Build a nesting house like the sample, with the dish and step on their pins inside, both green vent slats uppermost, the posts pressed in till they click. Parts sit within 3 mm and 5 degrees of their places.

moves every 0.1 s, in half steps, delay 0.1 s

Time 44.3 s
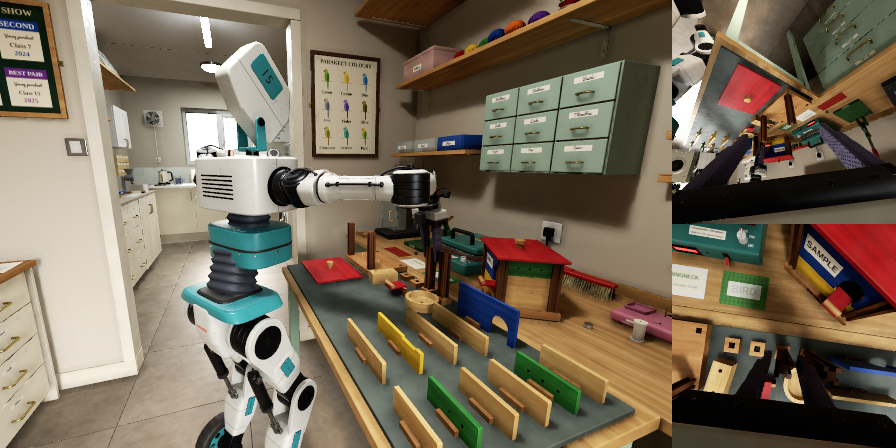C511 R582582496516599505533500406046e542513423 L469537605566568469542500591128e352492606

R501590502
R501560502
R500526500
R498508501
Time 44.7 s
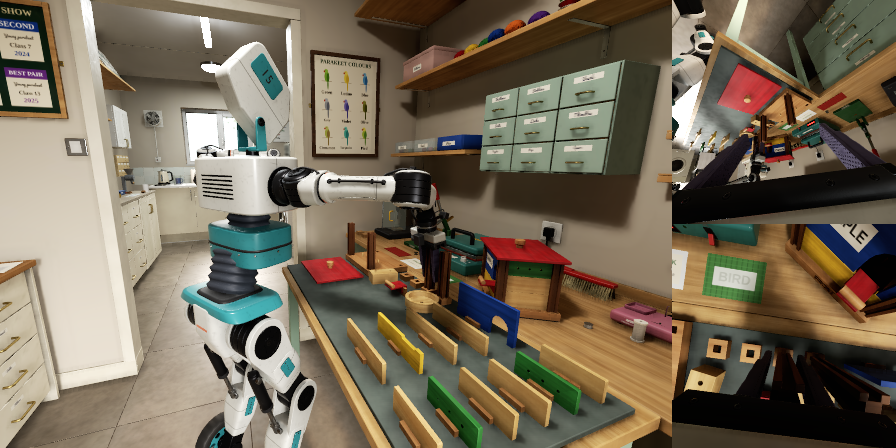C511 R582598496516599505533500406046e543514425 L470537605566568469542500591128e352492606

R500502500500498500500
R500500500
hold
R500498500500500500460
R500500500500500500460
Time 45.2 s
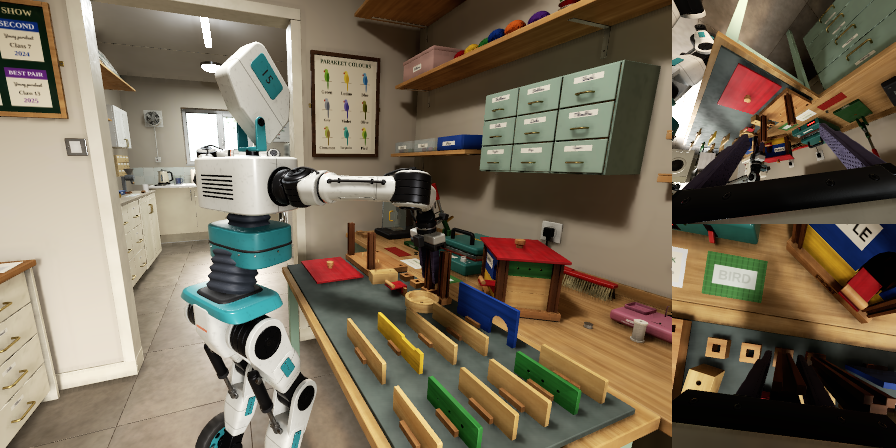C511 R582598496516599506534500406046e543514425 L469537605566568469542500591128e352492606

R500500500500500500460
hold
R500500500500500500474
hold
R500496500
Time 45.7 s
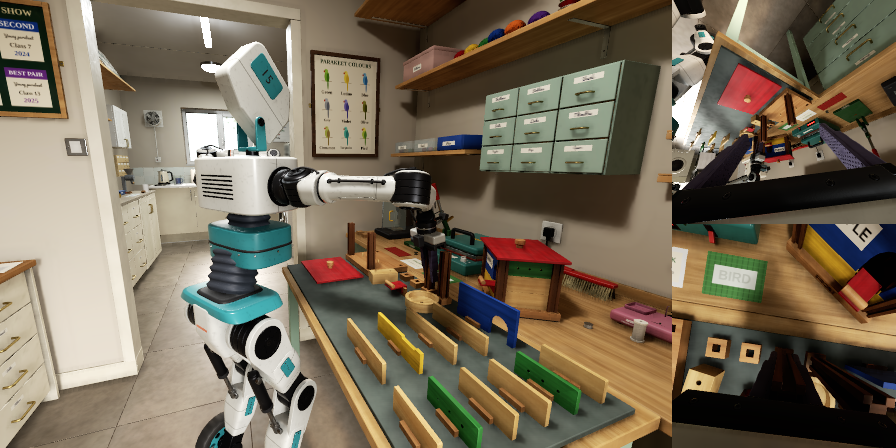C511 R582598496516599506534500406025e543514425 L469537605566568469542500591128e352492606

R500480500
R499458503
R498436508
R495426519
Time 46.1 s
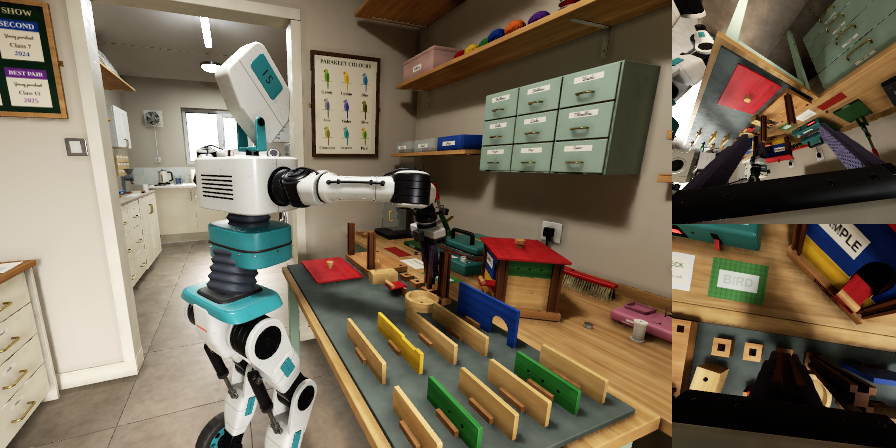C511 R581592496516599506534500406025e542514424 L469537605566568469542500591128e352492606

R486448550
R476478586
R470492611
R466494620
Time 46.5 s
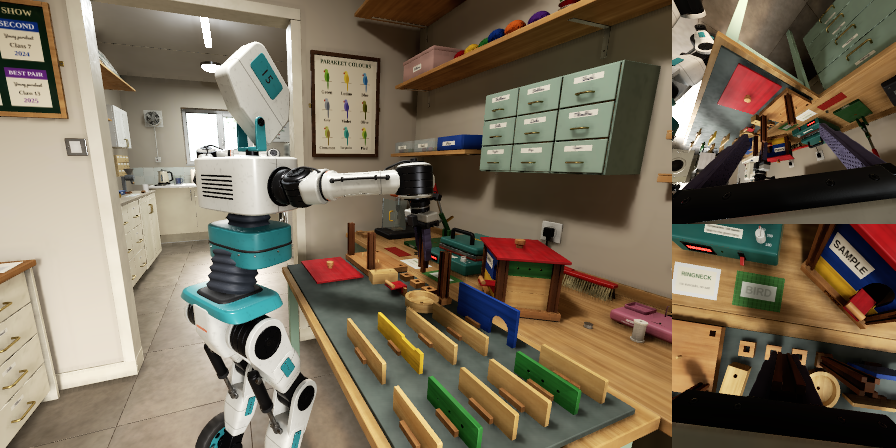C511 R578583510516599505534499406025e546510432 L469537605566568469542500591128e352492606

R464494621
R465494623
R465496623503500501500
R467498622
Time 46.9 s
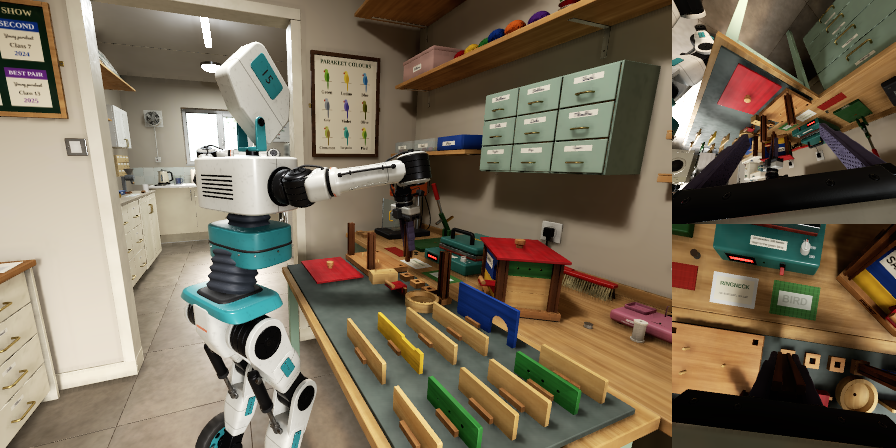C511 R570582537516599505534499406025e552503456 L469537605566568469542500591128e352492606

R467500622
R465500623
R465498623
R467498622
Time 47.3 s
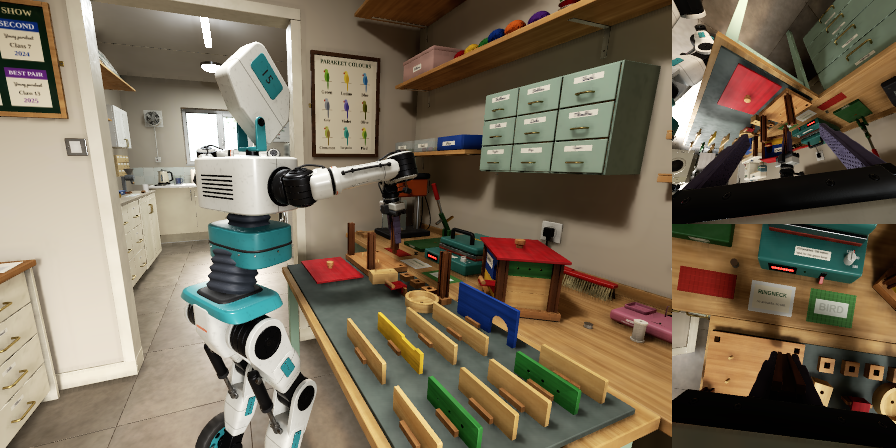C511 R562582563515599505534500406025e549502483 L469537605566568469542500591128e352492606

R470498622
R469502621
R471510608
R478520592
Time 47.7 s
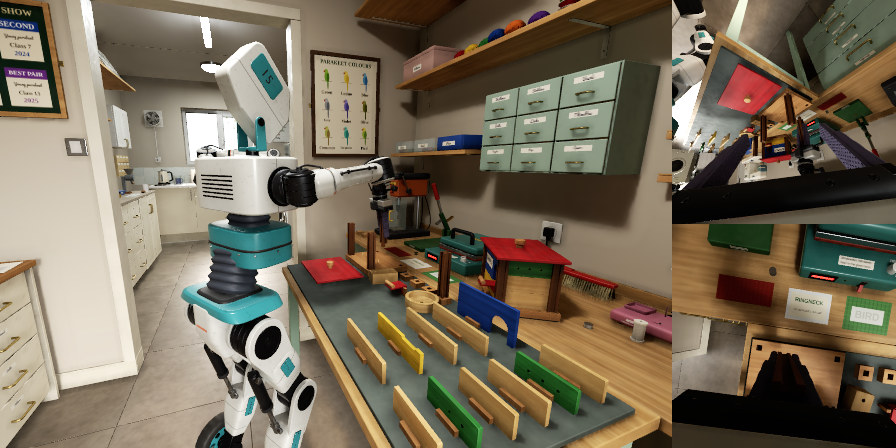C511 R555582590515599505534500406025e537506509 L469537605566568469542500591128e352492606

R486528566
R494534536
R502526515
hold
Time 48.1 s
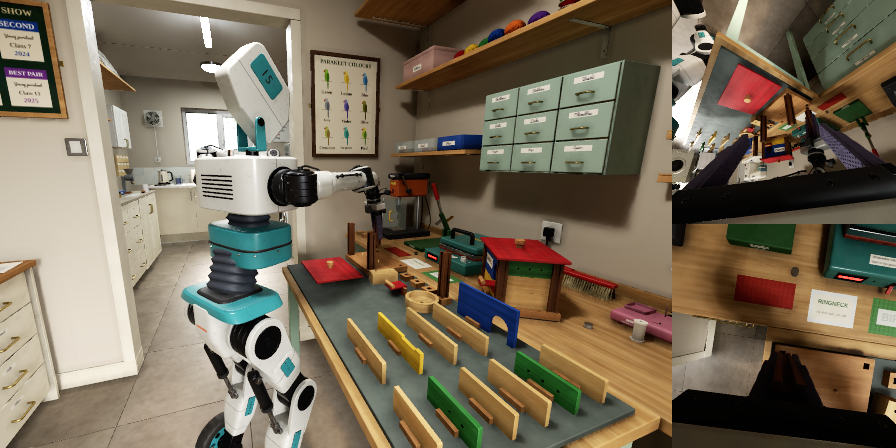C511 R551589602515599505534500406025e523514525 L469537605566568469542500591128e352492606

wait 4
R500500500
hold
hold
R500502500500502500500
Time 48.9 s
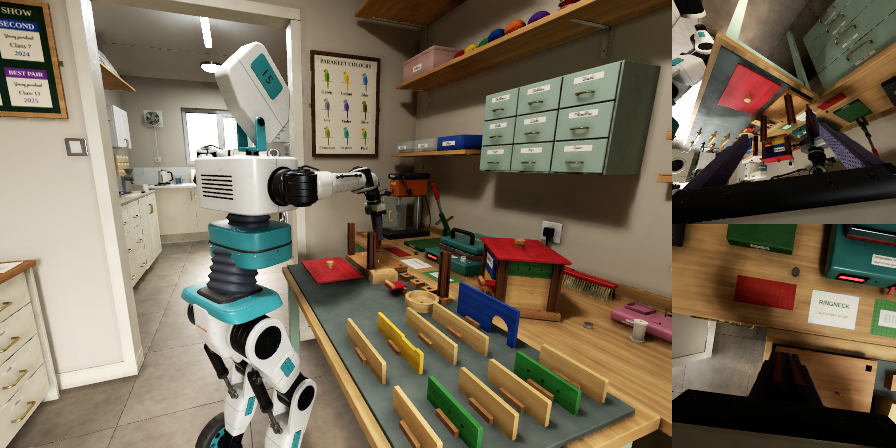C511 R552589602516599506534500406025e522515525 L469537605566568469542500591128e352492606

hold
R503504501
R503508501
R500510500
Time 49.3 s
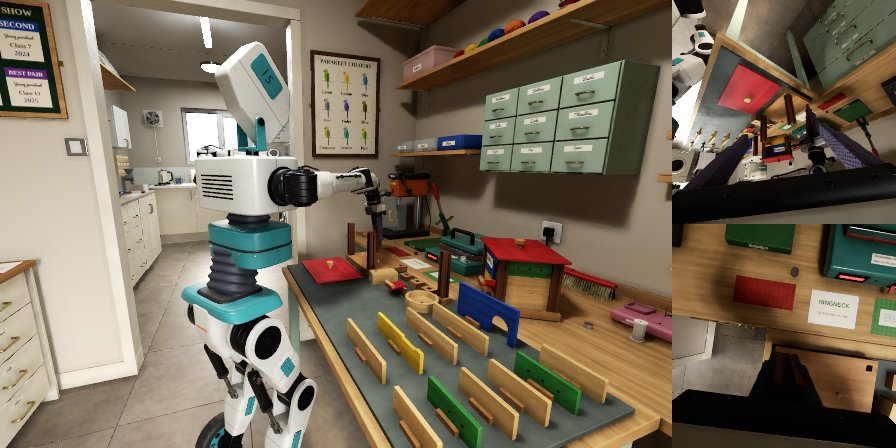C511 R552590602516599506533500406025e522515526 L469537605566568469542500591128e352492606

R500510500501500497500
R500510500
R500510500
R500512500
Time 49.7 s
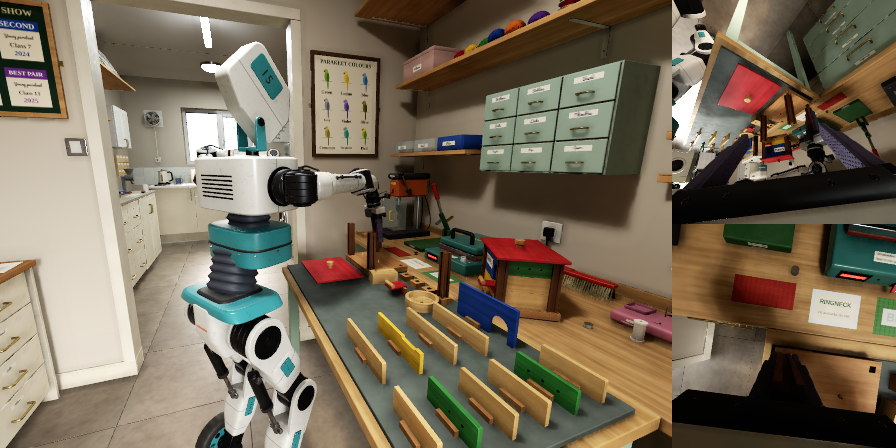C511 R552592602517598506533500406025e522516526 L469537605566568469542500591128e352492606

R500512500
R503514501
R501512502
R500512500
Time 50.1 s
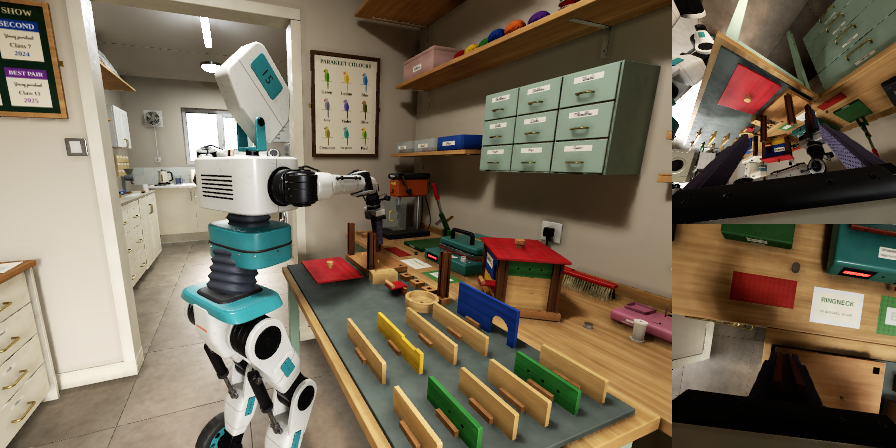C511 R552595602516598506533500406025e522518526 L469537605566568469542500591128e352492606

R502512499
R502510499
R503510501
R501516502
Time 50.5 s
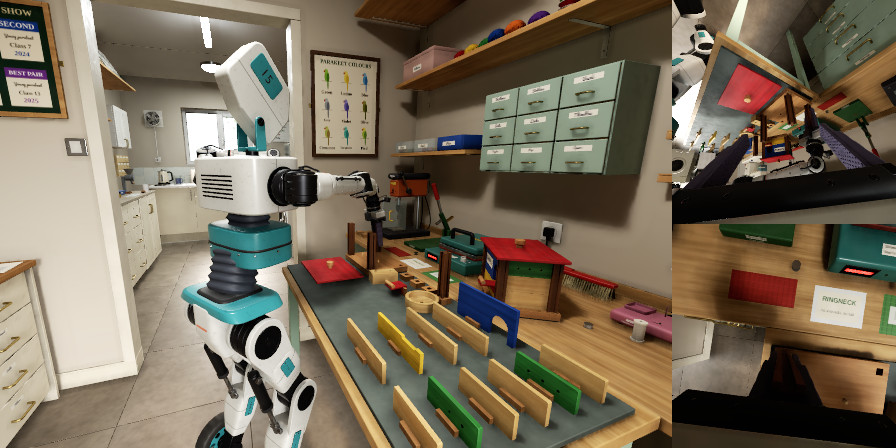C511 R552597602517598506533500406025e521519526 L469537605566568469542500591128e352492606

R501520502
R502524499
hold
hold
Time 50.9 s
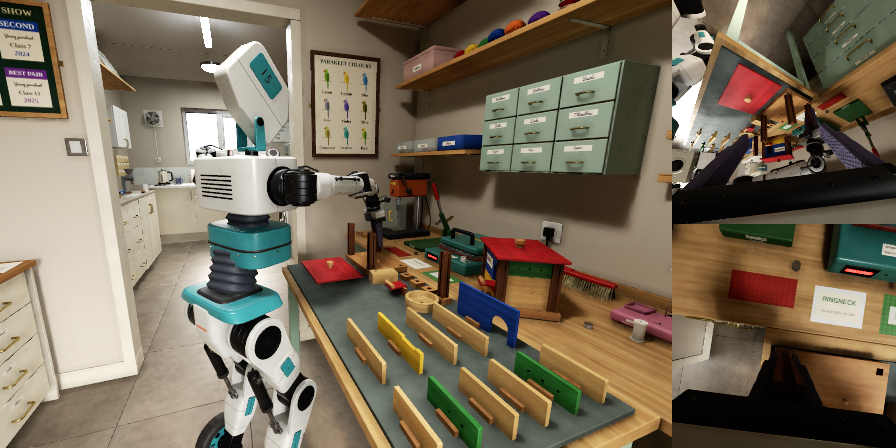C511 R552597602516598506533500406026e521519527 L469537605566568469542500591128e352492606

R501502502500500500500
hold
hold
R502502499
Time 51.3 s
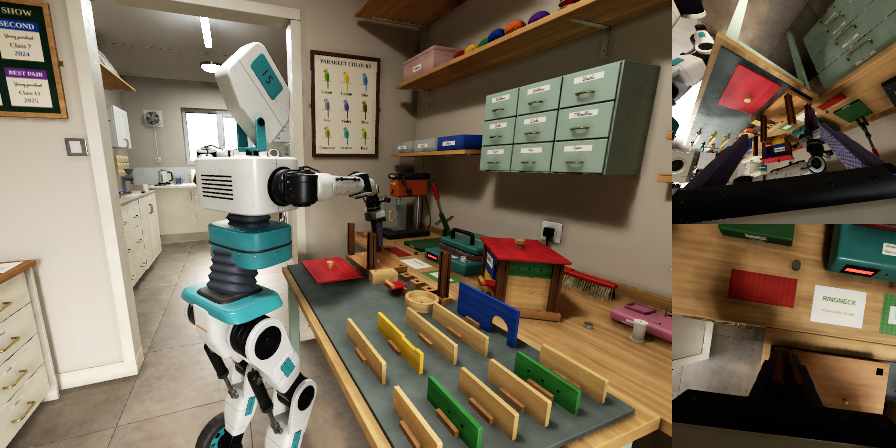C511 R552597602516598506533500406025e520519527 L469537605566568469542500591128e352492606

hold
hold
R502502499500500500520
hold
hold
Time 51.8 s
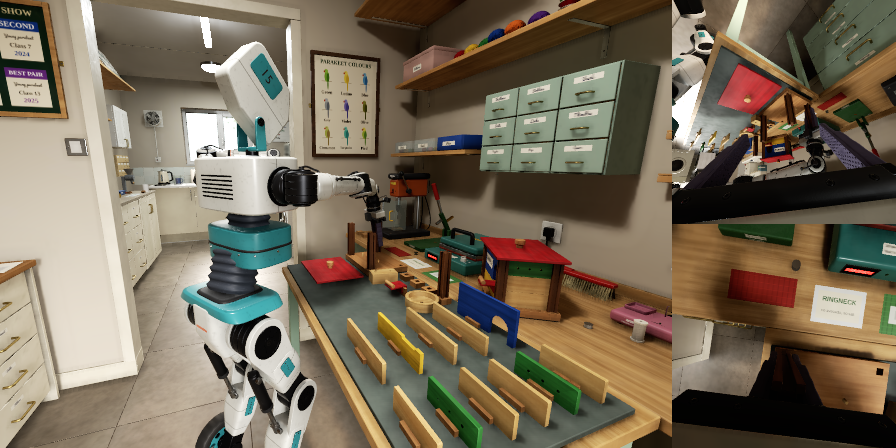C511 R552597602516598506533500406025e521519526 L469537605566568469542500591128e352492606

hold
R498498501
R498480501
R500454500
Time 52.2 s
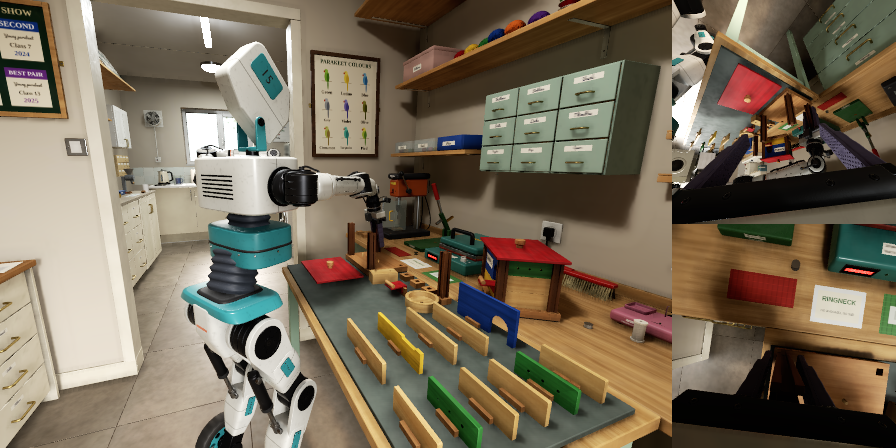C511 R552597602516598506533500406045e521519526 L469537605566568469542500591128e352492606

R500420500
R498392501
R498382501
R501390497
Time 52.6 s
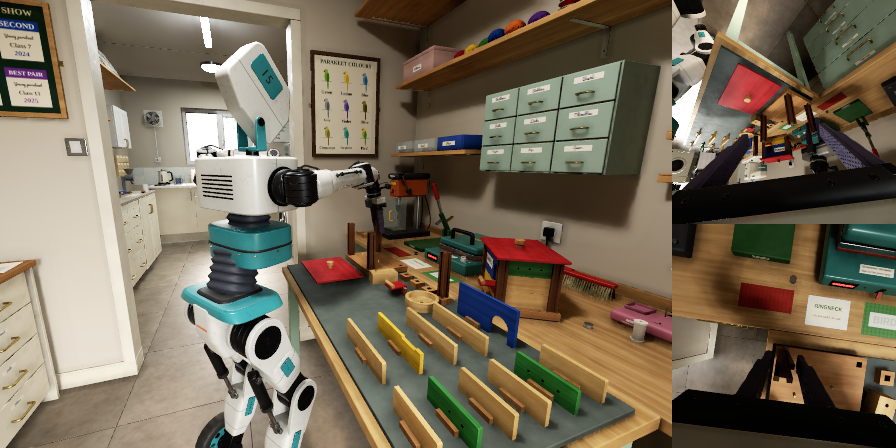C511 R552578602517598506533500406045e522511525 L469537605566568469542500591128e352492606

R505418481
R511448459
R523474428499500503500
R527492405499500505500
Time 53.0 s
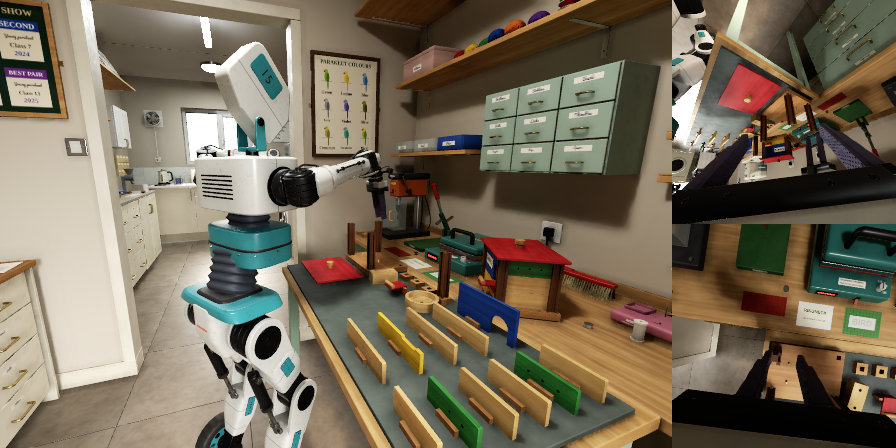C511 R554562596517598506533500406045e526500520 L469537605566568469542500591128e352492606

R531500387497500506500
R534502376497500506500
R535502370497500506500
R537504369497500506500
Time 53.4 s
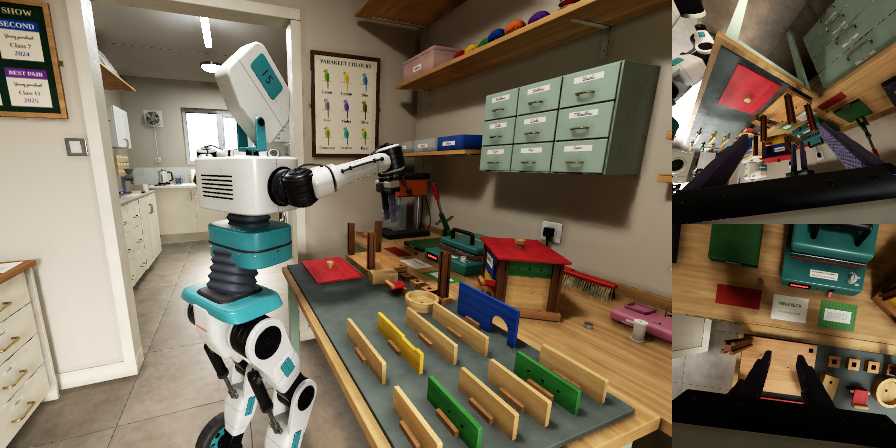C511 R561561571513599505533500406045e543496496 L469537605566568469542500591128e352492606

R537504369497500506500
R537504369495500508500e519504382
R537504369495500508500
R537504369497500506500
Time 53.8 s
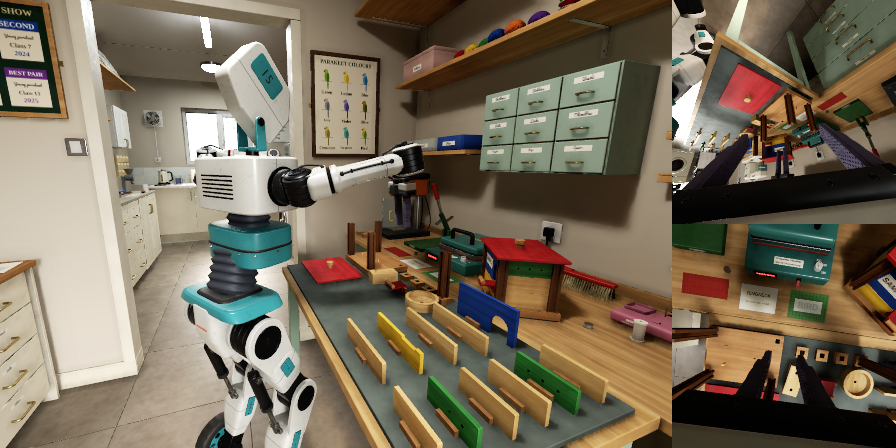C511 R569562543509600504533500406045e551497469 L469537605566568469542500591128e352492606

R536504368497500506500
R537504369497500506500
R536502372496500505500
R536502372496500505500
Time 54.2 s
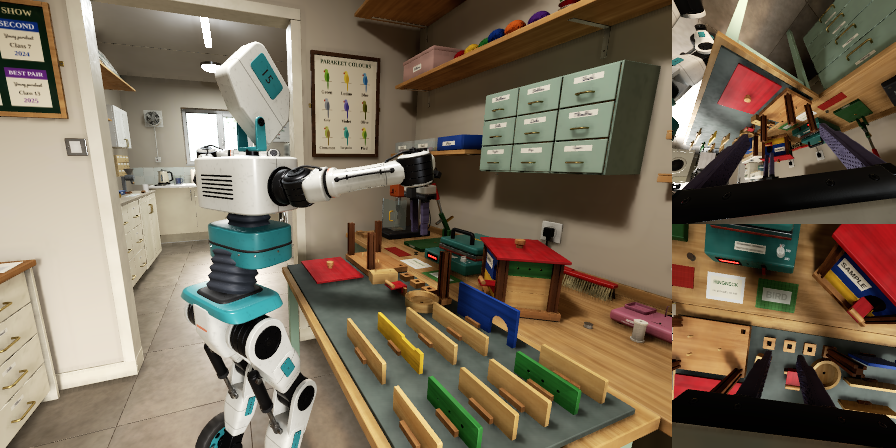C511 R577562514505600503533501406045e550503445 L469537605566568469542500591128e352492606

R535504370496500505500
R536504372497500506500
R530508394496500505500
R521516425
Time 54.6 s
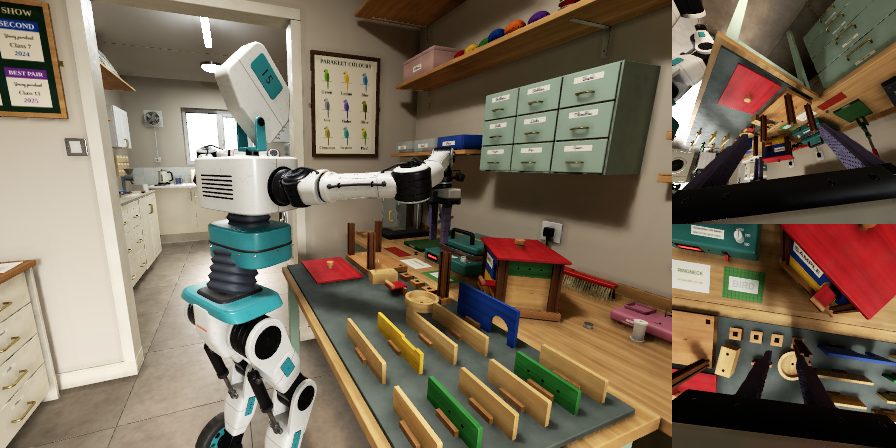C511 R584563487501600502534501406045e543511427 L469537605566568469542500591128e352492606

R512516458497500502500
R506508483
hold
hold
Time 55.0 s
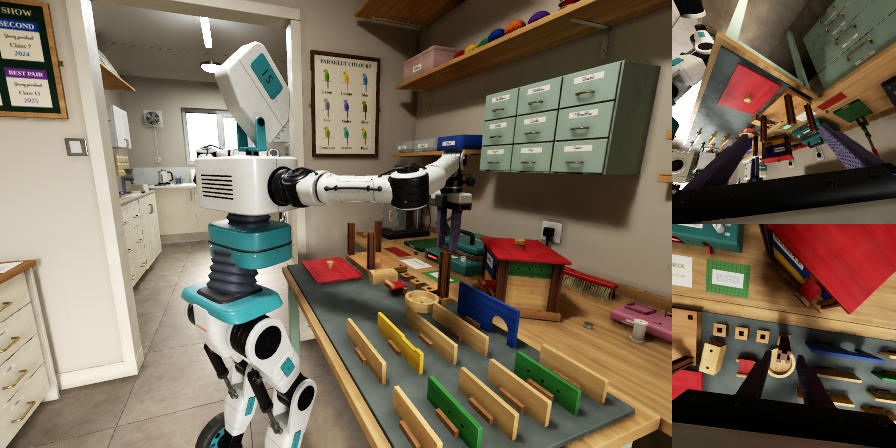C511 R586565479500600500534500406045e541514422 L469537605566568469542500591128e352492606

hold
hold
hold
R500540500
R500582500
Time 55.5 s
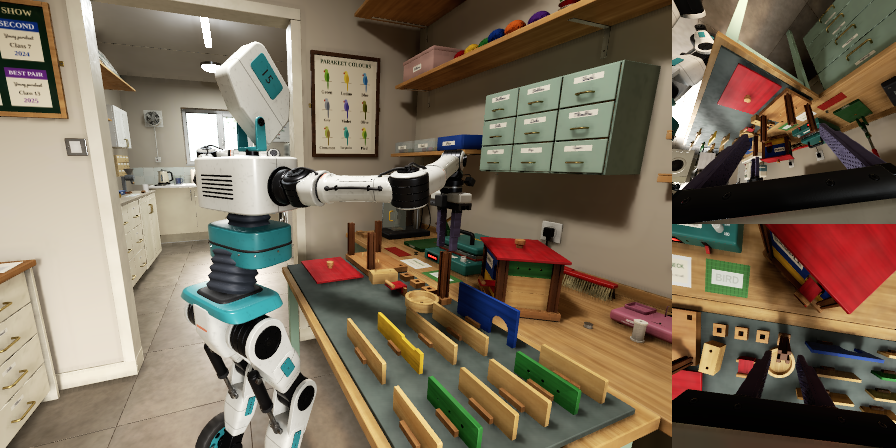C511 R586566479500600500534500406045e541513422 L469537605566568469542500591128e352492606

R499598498500502500500
R498594501
R498594501
R500590500
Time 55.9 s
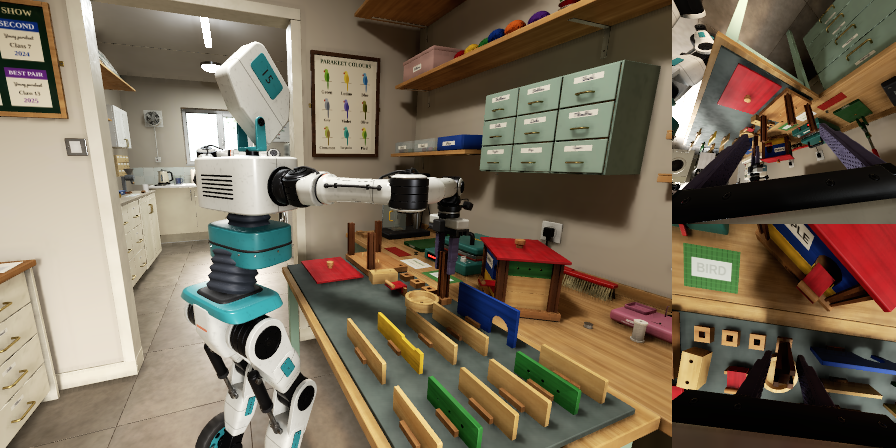C511 R586587479499600499533500406045e540516421 L469537605566568469542500591128e352492606

R500560500
R500528500
hold
hold
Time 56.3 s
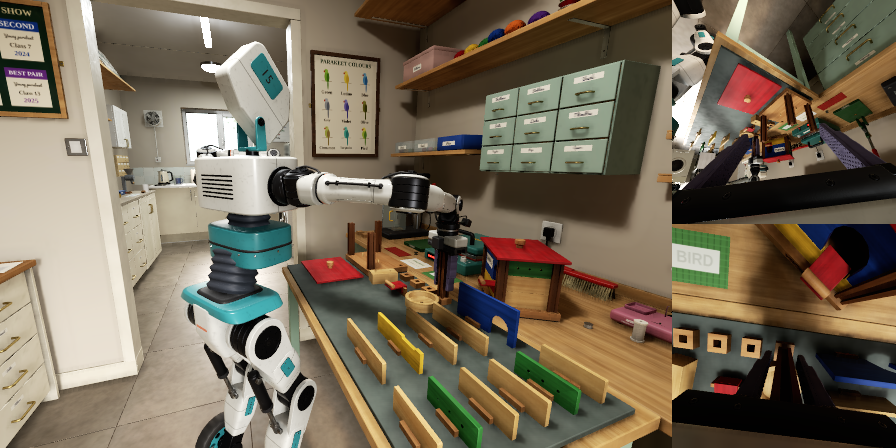C511 R586598479500600500533500406045e541516421 L469537605566568469542500591128e352492606

hold
R500500500500500500460
R500500500500500500460
R500500500500500500460
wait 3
R500500500500500500469
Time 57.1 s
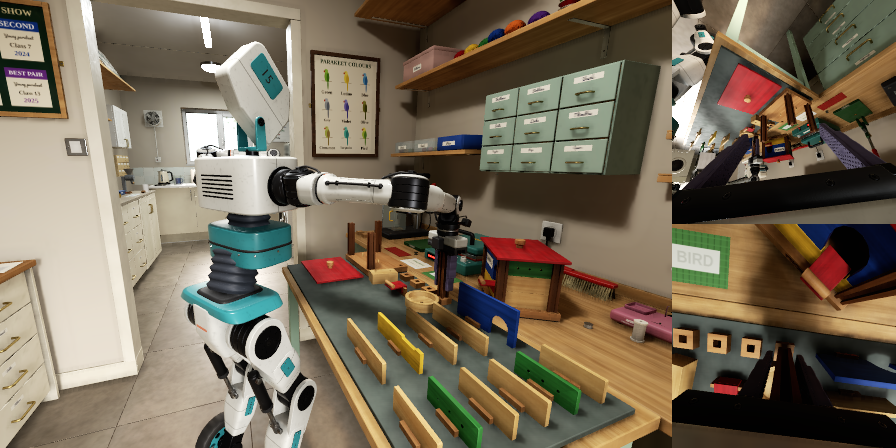C511 R586598479500600500533500406031e541516421 L469537605566568469542500591128e352492606

hold
R500488500
R498466501
R496436516
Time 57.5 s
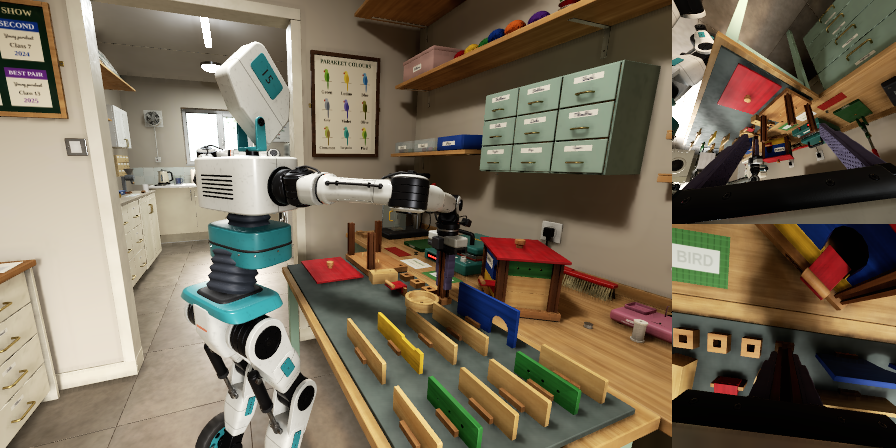C511 R586597479500600500533500406026e540516421 L469537605566568469542500591128e352492606

R491404540
R484392567
R479394587
R477400595
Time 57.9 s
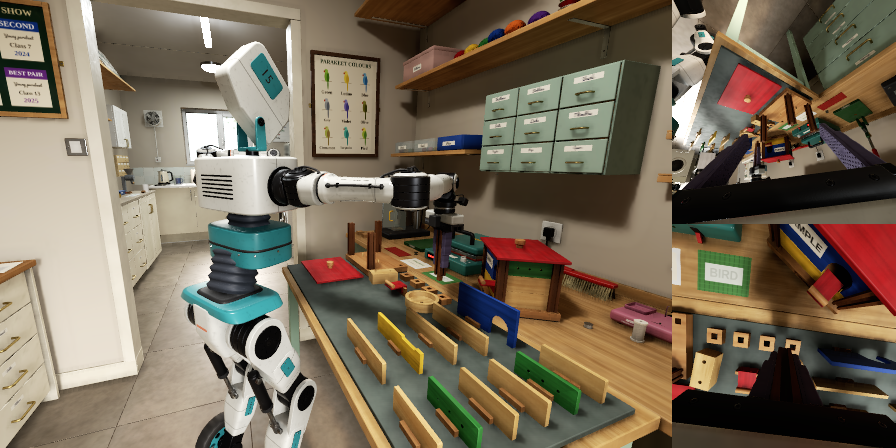C511 R584579487500600500533500406026e542514425 L469537605566568469542500591128e352492606

R476404598e530454578
R476404598
R476402598
R475406599
